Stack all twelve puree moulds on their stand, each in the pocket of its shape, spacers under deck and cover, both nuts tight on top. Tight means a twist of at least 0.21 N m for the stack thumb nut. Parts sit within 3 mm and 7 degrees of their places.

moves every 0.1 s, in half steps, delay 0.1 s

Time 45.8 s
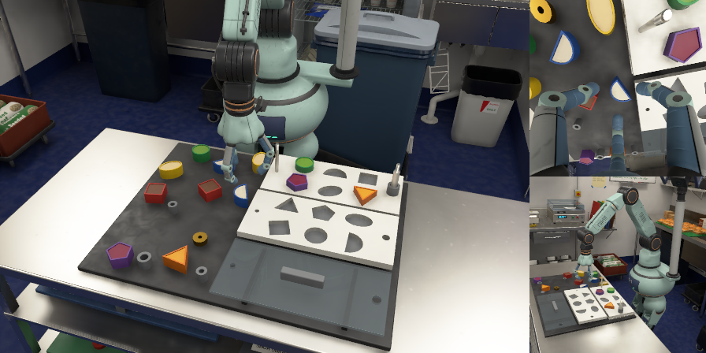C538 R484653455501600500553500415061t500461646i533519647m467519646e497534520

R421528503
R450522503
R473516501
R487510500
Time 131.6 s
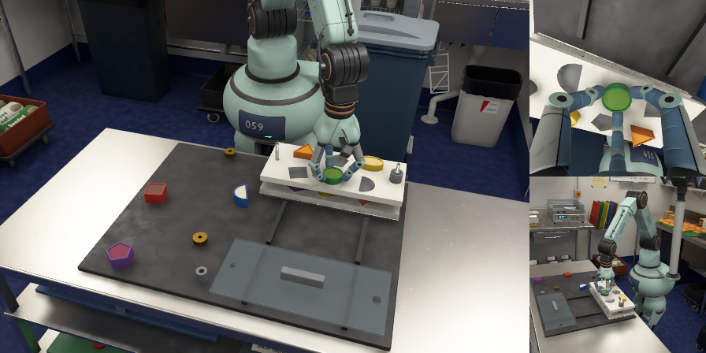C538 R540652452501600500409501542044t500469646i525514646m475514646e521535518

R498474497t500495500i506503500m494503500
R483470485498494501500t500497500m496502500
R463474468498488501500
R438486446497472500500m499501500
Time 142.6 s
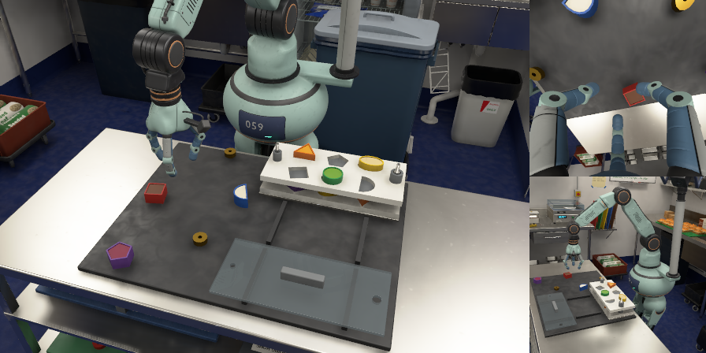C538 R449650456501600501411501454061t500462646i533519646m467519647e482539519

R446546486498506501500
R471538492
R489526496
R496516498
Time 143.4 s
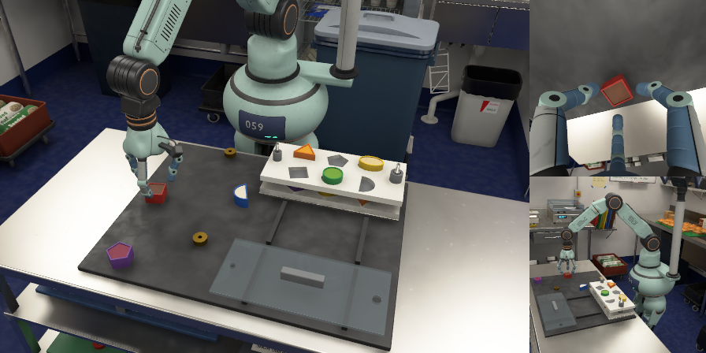C538 R441659454500600500410500457061t500462646i533519646m467519647e476545514

R500502500
R500514503
R501526504
R501526502
R500516500
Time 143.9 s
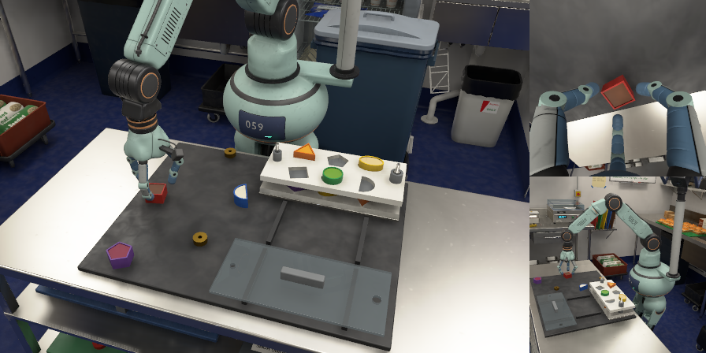C538 R441663454500600500410500457061t500462646i533519646m467519647e475547513

R500508500
hold
hold
hold
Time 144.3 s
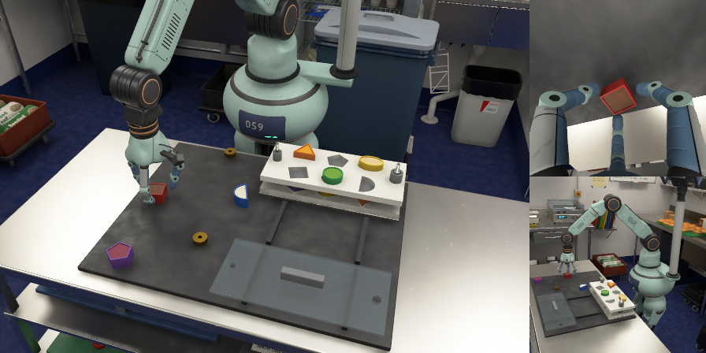C538 R441664454500600500410500457061t500462646i533519646m467519647e475547513

Rt500505500i496498500m504497500
hold
Ri496498500m505497500
Rt500505500i496498500m505498500
Ri496498500m505498500
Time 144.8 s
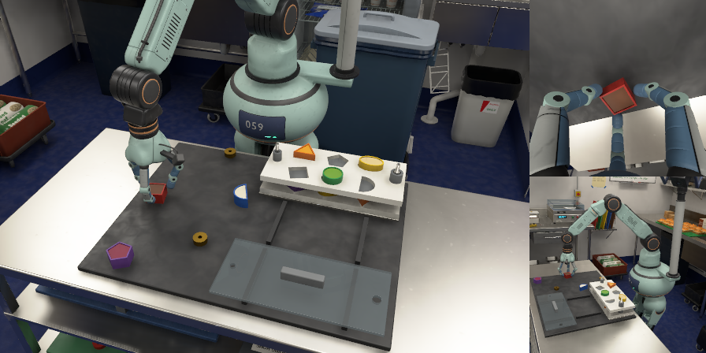C538 R441664454500600500410500457049t500468646i528517646m472516647e475547513

Rt500504500i496498500m505498500
Rt500499500i496498500m500499500
Rt500499500i496498500
Rt500501500i501500500m501498499
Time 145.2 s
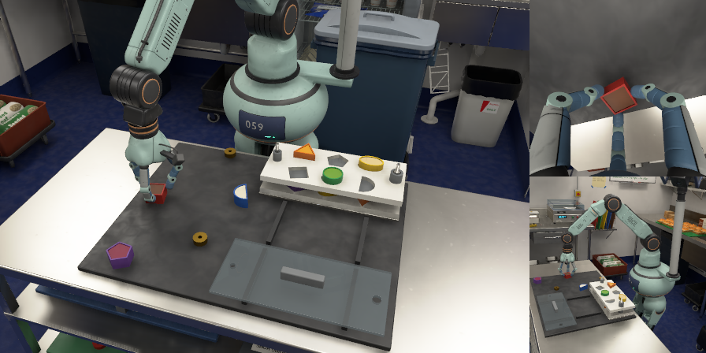C538 R441664454500600500410500457046t500468647i525515647m473516647e475547513

Rt500506499i496497499m507496498
Rt500510497i491494496m513493495
Rt500512496i486492494m516491494
R506488501
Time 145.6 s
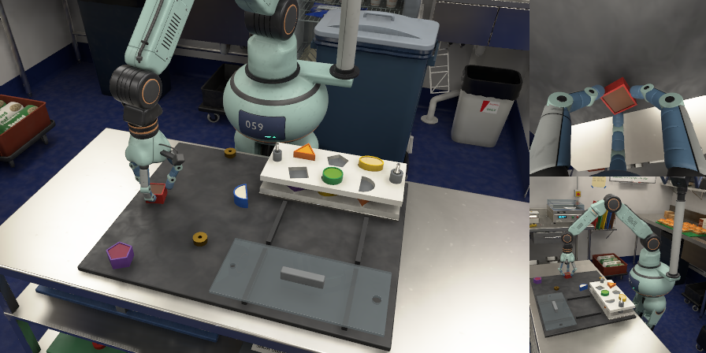C538 R441664454500600500410500457042t500470646i524514646m475515646e475547513

R516470501m513490494
R537456502i488494495
R566452504500498500500
R589456504500496500500m513491495
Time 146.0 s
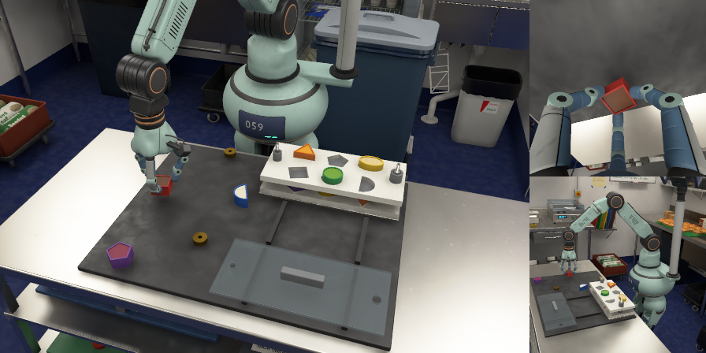C538 R451655455500600500410500456042t500470646i523514645m475515646e481541517

R600464506500494500500
R605474505502494499500
R609480504502494499500
R609482504502494499500
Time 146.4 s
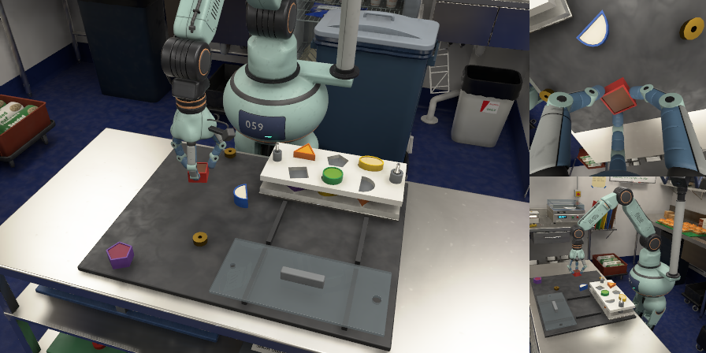C538 R475649456500600500412500452042t500470646i523514645m475515646e492534521

R609482504500494497500
R609484504499494498500
R609486504500494500500
R609488504502494499500
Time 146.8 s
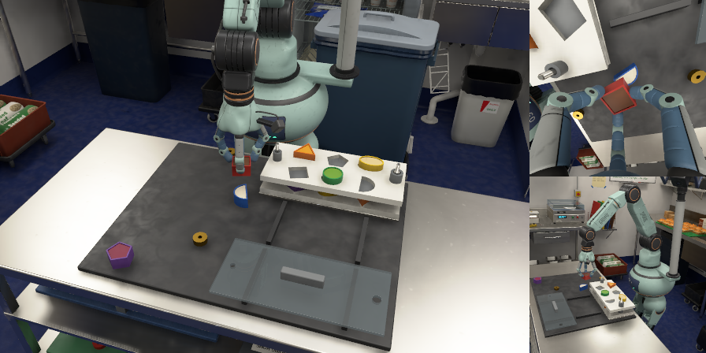C538 R496646457499600500414499449042t500470646i523514645m475515646e503530525

R608492505500494497500
R599500504
R584508504500496497500i489494496m513490494
R560514502
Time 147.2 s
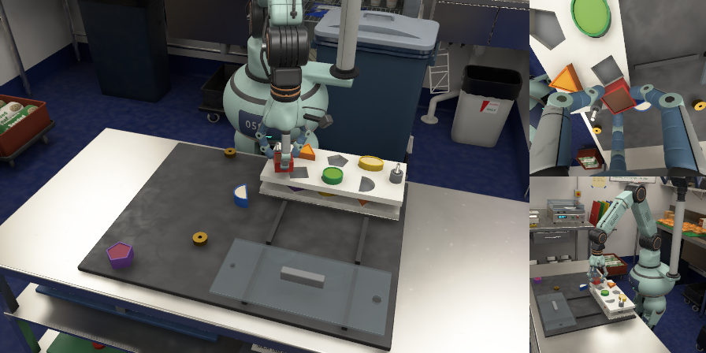C538 R517646458500600500416500446042t500470646i523514645m475515646e511529525

R531516501
R513514500500500500500
hold
hold
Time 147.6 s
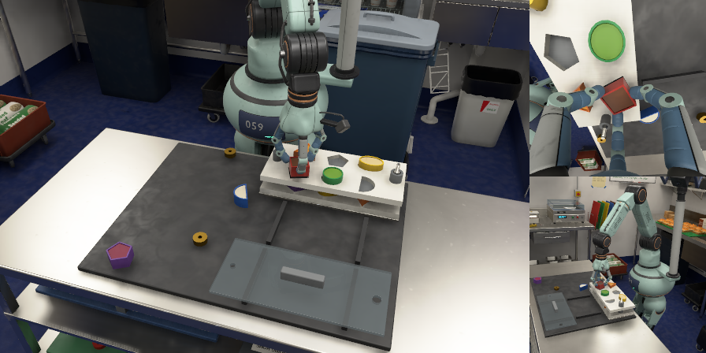C538 R522649458500600500416501445042t500470646i523514645m475515646e513530524

hold
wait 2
R500502503500502500500
R500504503502504499500
R500504500
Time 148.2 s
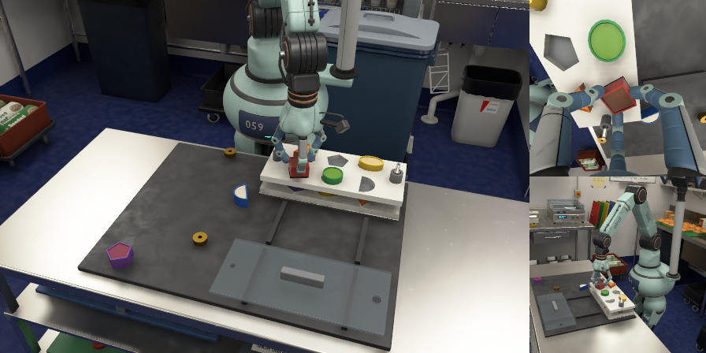C538 R522649458501600501415501447042t500470646i523514645m475515646e512531524

R500504500
R500508500
R500510500
R500512500
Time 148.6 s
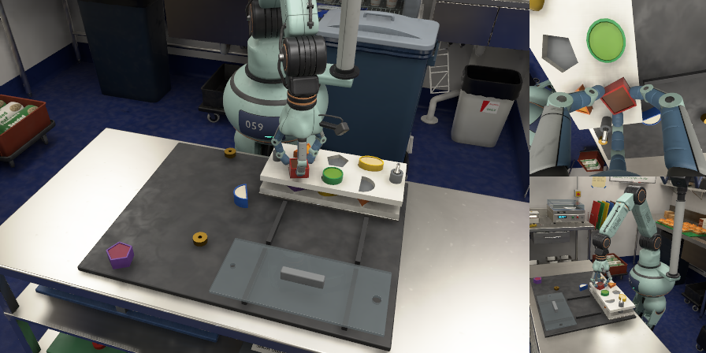C538 R522651458501600501415501447042t500470646i523514645m475515646e512531523

R500512500
Rt500511496i489495496m513489494
R500502500
hold
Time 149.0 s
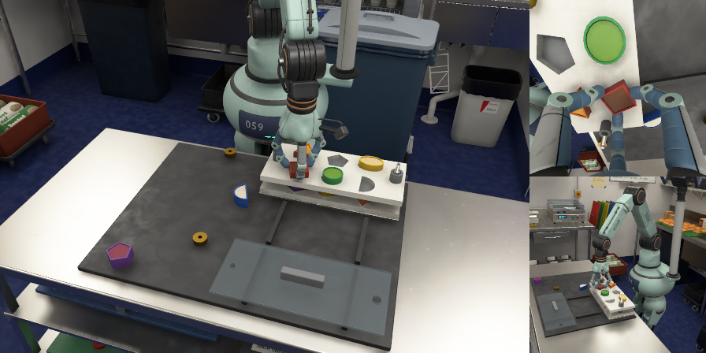C538 R522652458501600501415501447042t500470646i523514645m475514646e513532522

hold
R500500500500498500500t500506498i495497498m507495497
R500500500500496500500t500500501i500499500m501500500
R500498500500494500500t500498500i502501500m498501500
R500494500t500496500i504502500m497502500
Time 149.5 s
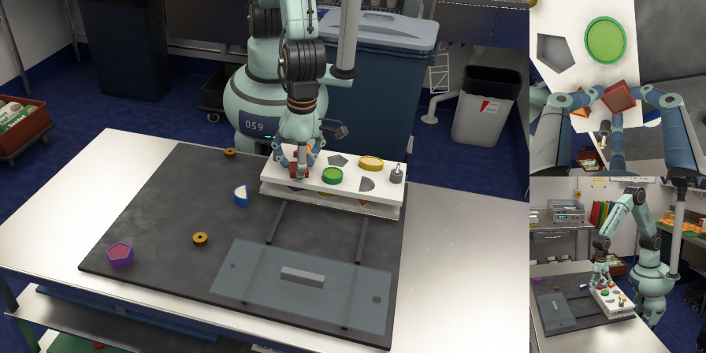C538 R522652458501600501416501445044t500469647i524514646m474515646e513532522

R500486500500496500500t500493499i507504500m494503500
R496476498i507504501m494503500
R479470489500496500500t500497500m496502500
R458470475498494501500
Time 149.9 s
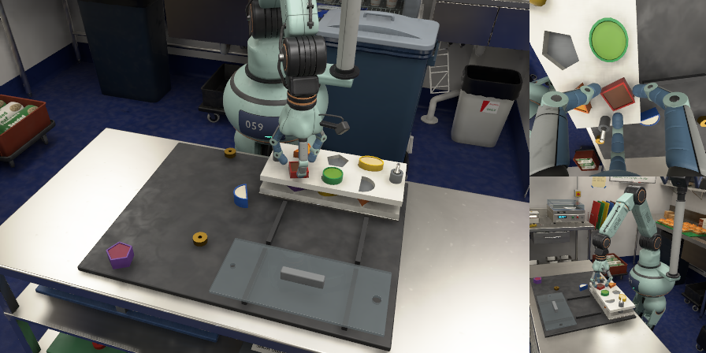C538 R520647457501600501418501442058t500462646i531518646m468518647e512530524

R431482460497490502500
R408494447497484502500
R395506439497482502500
R391512437495480504500
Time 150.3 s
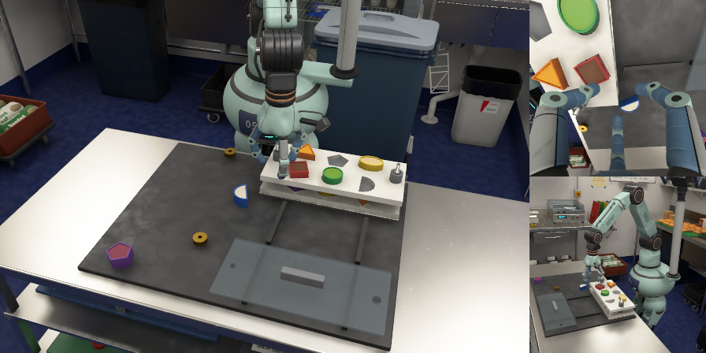C538 R504645448500600499424499435059t500462646i532519647m467519647e505534519

R390514436494480502500
R390516436495478504500
R390518436494478505500
R389518434494480505500
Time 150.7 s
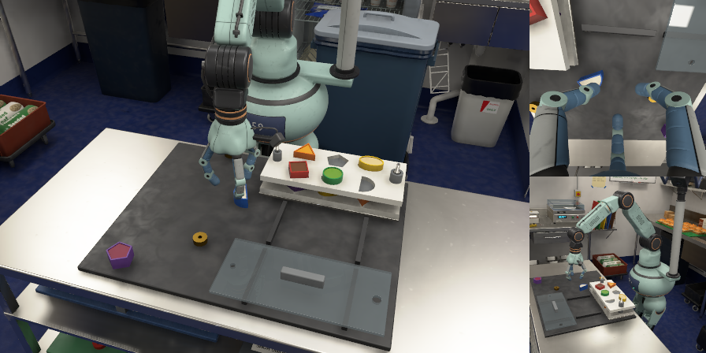C538 R477649432498600495436495423059t500463646i532519647m467519647e494544509

R390516436494480505500
R390516436494480505500
R389518434494478505500
R390520436495480506500
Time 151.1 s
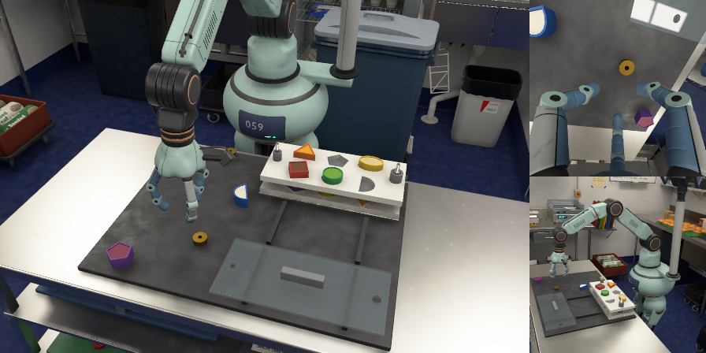C538 R456651420497600492447491415059t500463646i532519647m467519647e483559500

R399522441496482505500
R418520449495486504500
R438520462497490502500
R459518473497494502500
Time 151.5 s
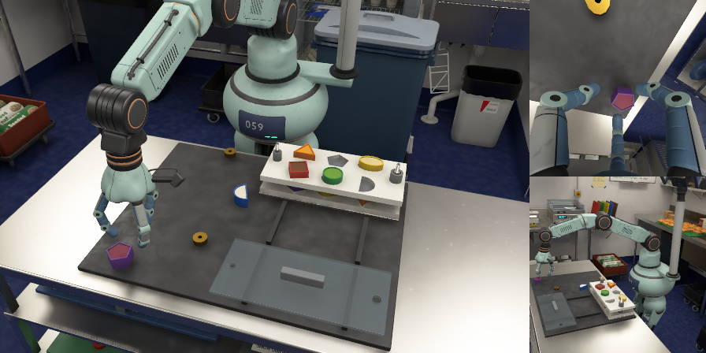C538 R436656409495599489459488410059t500463646i532519647m467519647e473581493

R476512486
R490506493
R498504497
hold
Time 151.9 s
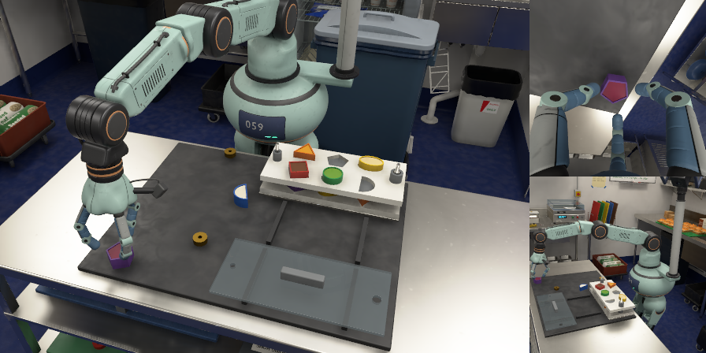C538 R431658406495599488460487409059t500463646i532519647m467519647e471589492

hold
hold
R500514500
R498528501
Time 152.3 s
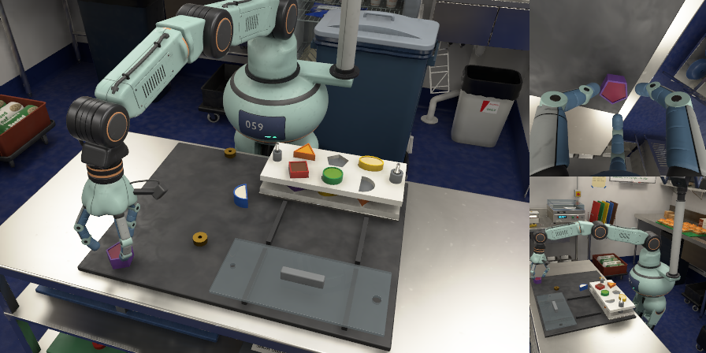C538 R431659406495599488460487409059t500463646i532519647m467519647e471589492

R498526501
R500516500
R502508499
hold
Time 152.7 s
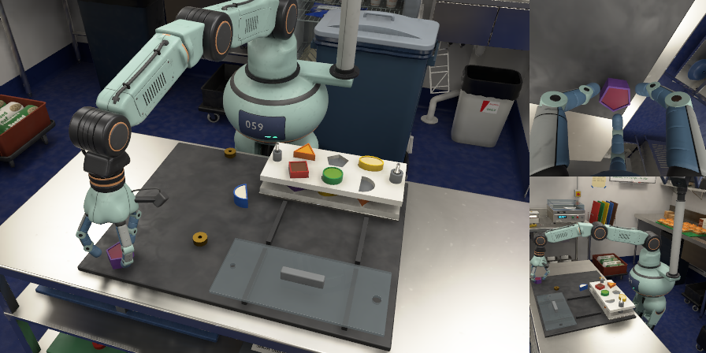C538 R431663406495599488460487409059t500463646i532519647m467519647e471590491

R500500500
hold
Rt500505500i496497500m504498500
hold
Rt500505500i496497500m504498500
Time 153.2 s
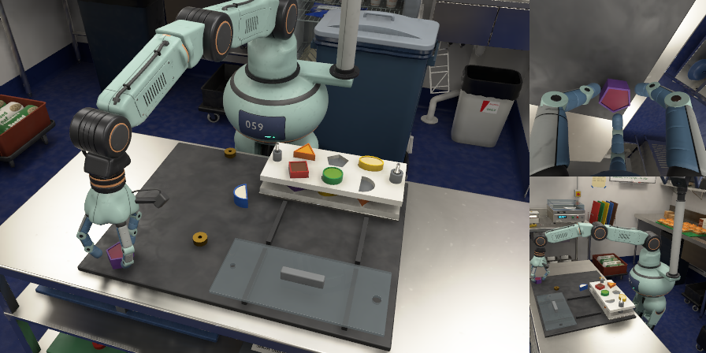C538 R431663406495599488460487409053t500466646i529517647m470517647e471590491

Rt500505500i496498500m504498500
Rt500505500i496498500m504498500
Rt500505500i496498500m504498500
Rt500505500i496498500m504498500
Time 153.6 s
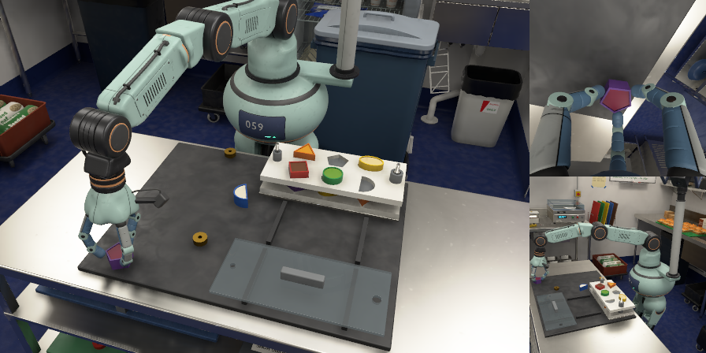C538 R431663406495599488460487409043t500471647i526515647m474515647e471590491

Rt500501500i499499500m501499500
Rt500504499i494496498m506496498
Rt500508496i488493495m511493495
R501498502t500512495i485491493m514491494
R512484506m513492495
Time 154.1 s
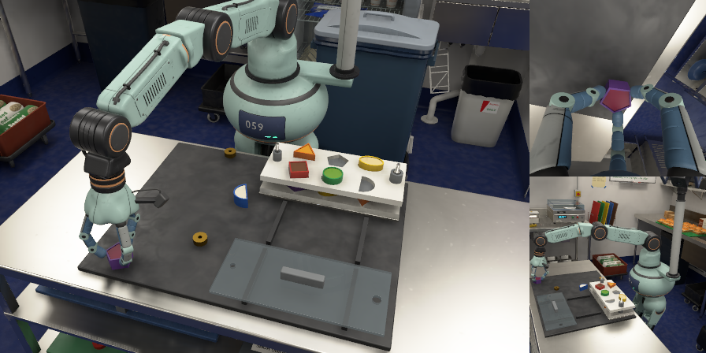C538 R431663406495599488460487409040t500472646i524514646m475514646e471590492

R528468514500502500500t500511496i487492494
R553460530500506500500i488492495
R577462544500510500500
R596464555502512499500
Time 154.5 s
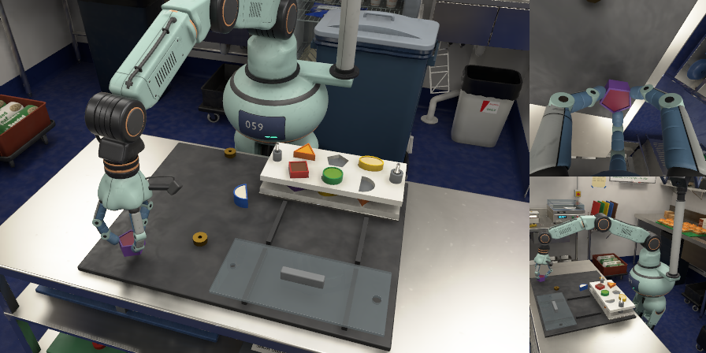C538 R442656411494599488456486411040t500472646i523514646m476514646e478569496

R608468561502514499500
R613472565503514500500
R613476565503514500500
R614476563502516499500
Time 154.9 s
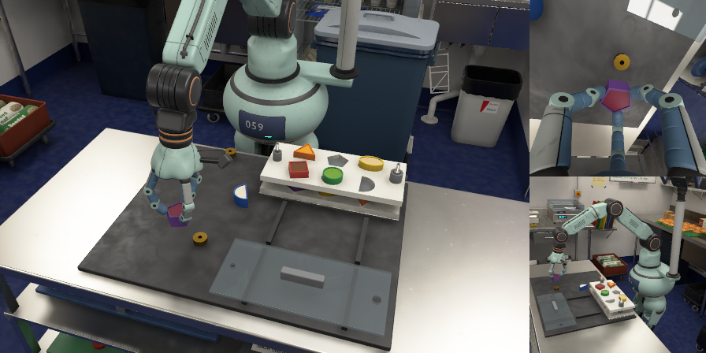C538 R469649426492599489446486417040t500472646i523514646m476514646e491547507

R613476562503516498500i489491495
R614476563503514498500
R612478563502514499500
R612476563502516499500
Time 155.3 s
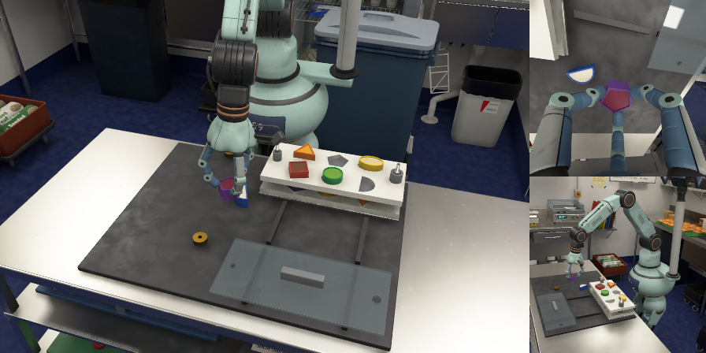C538 R491645438492599489438487423040t500472646i524514646m476514646e503535518

R610476561502516499500
R613476562502514499500
R613478562502514499500
R613482562502516499500
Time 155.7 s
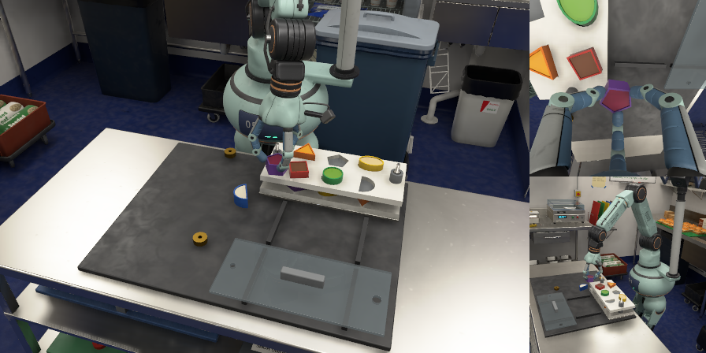C538 R518639454491599491429487431040t500472646i524514646m476514646e512527529

R613486562502516499500
R609500560502514499500
R600518554502512499500
R575538538502510499500
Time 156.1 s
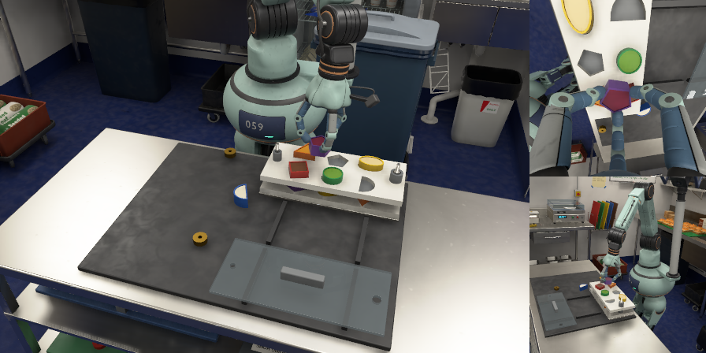C538 R539639465490599492423487438040t500472646i524514646m476514646e519525535

R546548523
R521540511m511492495
R508524504
R501512502
